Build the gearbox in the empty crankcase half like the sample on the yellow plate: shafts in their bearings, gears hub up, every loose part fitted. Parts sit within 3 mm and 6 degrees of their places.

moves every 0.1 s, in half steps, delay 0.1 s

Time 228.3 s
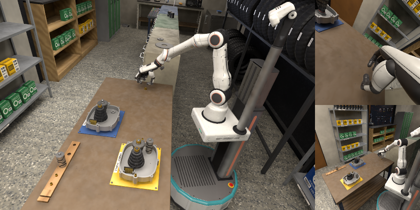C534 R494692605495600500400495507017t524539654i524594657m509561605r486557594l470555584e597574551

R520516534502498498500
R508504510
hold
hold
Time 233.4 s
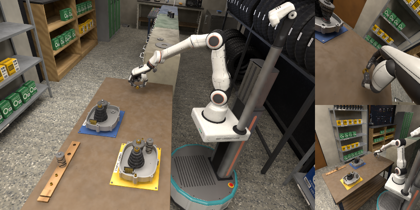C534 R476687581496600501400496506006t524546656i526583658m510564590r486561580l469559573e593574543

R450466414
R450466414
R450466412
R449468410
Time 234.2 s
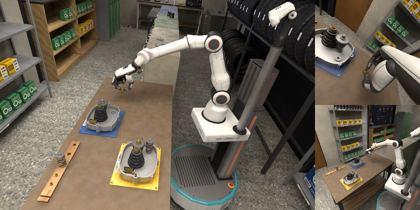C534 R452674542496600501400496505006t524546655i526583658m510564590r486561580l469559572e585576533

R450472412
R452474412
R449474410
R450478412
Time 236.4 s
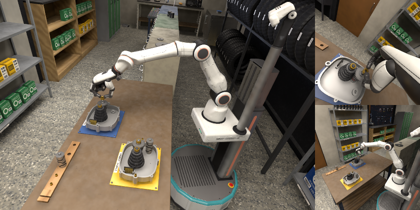C534 R431669506496600500400495506006t524546655i526583658m510564590r486561580l469559572e569585523

R502512500t503514494
R502516502
R502516502
R502510502
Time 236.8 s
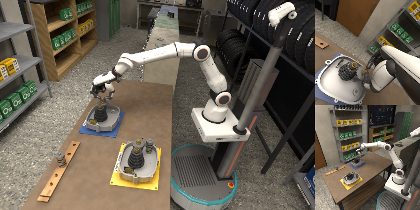C534 R431672507496600501400496506006t525546655i526583658m510564590r486561580l469559572e568586523

R502504500
hold
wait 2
Rt501511495i501491495
R502496502t500504499i500497499
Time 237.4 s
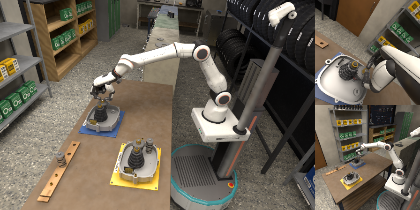C534 R431673506496600500400496506006t525546655i526583658m510564590r486561580l469559572e568586523

Rt500499500i500501500
R502492502t500498500
R502488500t500497500i500502500
R502480500t500495500i499507500m500499504r500499502l500499502
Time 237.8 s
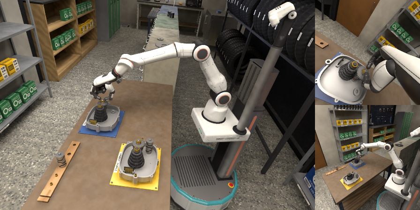C534 R431672506495600500400495506008t525544655i526584658m510564590r486561580l469559572e569586523

R502472500t499493500i498510499m500499508r500500505l501496504
R502466502t499496499m499499508r500499506l501498507
R502476502t499499499m499500509r500495507l501499504
Rm500499508r500496506l501500503
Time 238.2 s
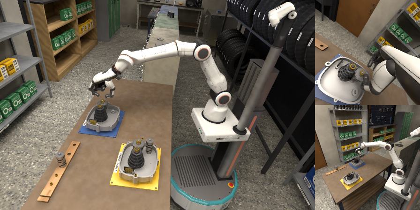C534 R431666506495600500400495506018t524539655i524594657m509562599r486559587l469556578e570585523

Rr500499506l501500502
Ri500499500m500500503r500501505l500500502
Rr500500503l500500502
Rr500500502l500500502 B501505500
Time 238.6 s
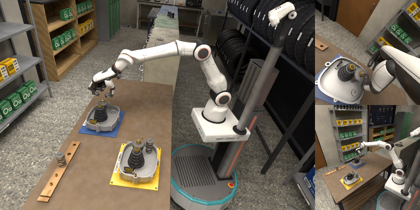C534 R431666506496600500400496506017t524539654i524594657m509562605r486557593l469556581e570585523

Rl501500502 B503512500
Rl501500503 B505521500
B507530500
B509538500
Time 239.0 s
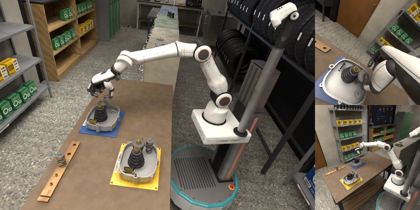C534 R431666498496600500400496506017t524540654i524594657m509562605r486557594l470556584e569585514

B510545501
B512551501
B513557500
B514560500
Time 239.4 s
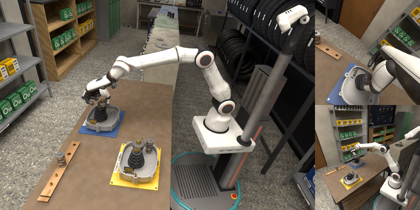C534 R429666475496600500400496506017t524540654i524594657m509562605r486557594l470556584e568585492

B515565501
B516567501
B516566500
B515567500
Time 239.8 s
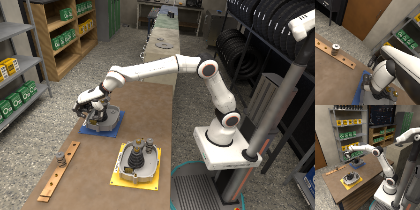C534 R427666445496600500400496506017t524540654i524594657m509562605r486557594l470556584e566585462

B514564501
B514562501
B514558500
B513552500
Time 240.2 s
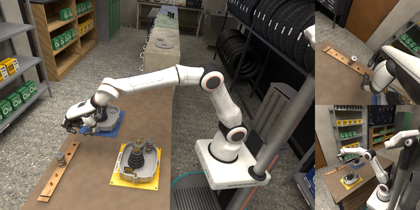C534 R426666416496600501400496506017t524540654i524594657m509562605r486557594l470556584e564585433

B511547501
B509540501
B507533500
B506524500
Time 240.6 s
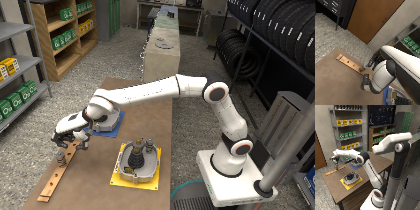C534 R425666397496600501400495505017t524540654i524594657m509562605r486557594l470556584e563585415

B504516500
hold
hold
hold
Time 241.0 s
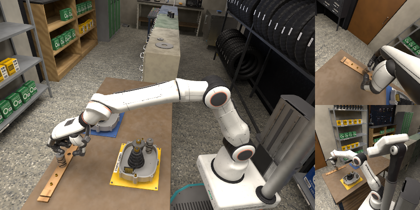C534 R425666393496600501400496505017t524540654i524594657m509562605r486557594l470556584e563585410

hold
hold
R492514494
R482530486
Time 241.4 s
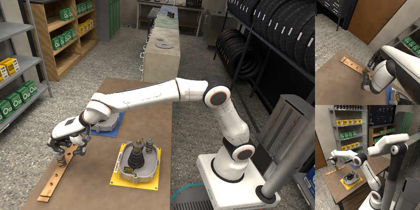C534 R424667392495600500400495505017t524540654i524594657m509562605r486557594l470556584e562586410

R472550478
R464558474
R460568470
R458572468
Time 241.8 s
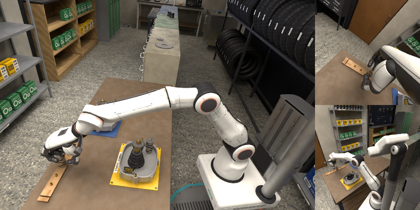C534 R416680387496600501400496505017t524540654i524594657m509562605r486557594l470556584e552594407

R462568470
R470552476
R482528486
hold
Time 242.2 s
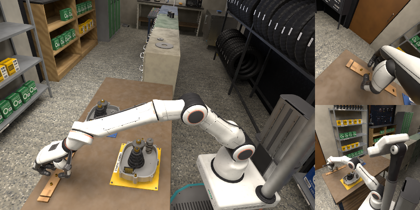C534 R409693382497600501400497505017t524540654i524594657m509562605r486557594l470556584e544604404

hold
hold
hold
R488510500t500502500i500497500
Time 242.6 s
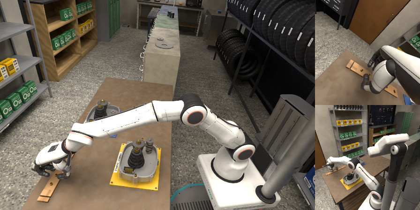C534 R409692382496600500400496505017t524540654i524594657m509562605r486557594l470556584e545603404

R476520500t500505500i500495500
R478530502i501495500
R486530502
R494528502t500502500
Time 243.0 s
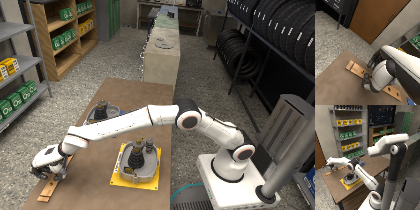C534 R405699382496600501400496505010t524544654i525589657m509562605r486557594l470556584e540610404

R498524500
R500520500t500499500i500497499r500500499
R502514500t500499500i500499500
R502506502t500501499i500498499
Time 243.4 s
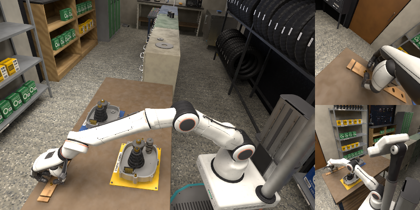C534 R404704382496600500400496505009t524544654i525587656m509562605r486557594l470556584e539612403

R502500502t500501500i500501500
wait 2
Rt500502500i500497500
Rt500505500i500495500
Ri500495500
